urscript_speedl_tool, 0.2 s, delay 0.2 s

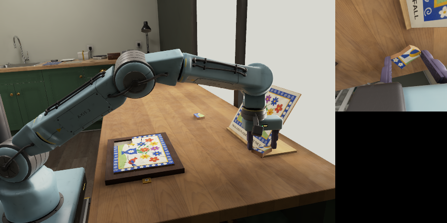R 233 331 663, 0 100 0, 100 0 1, 59. Base. Camera 397, -2 30 95, 100 5 0

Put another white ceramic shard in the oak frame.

speedl(in_tool([0.079, -0.241, -0.002, 0.03, 0.02, 1.09]), a=5)
rq_move(62)
set_base([0.000, 0.000, 0.00])
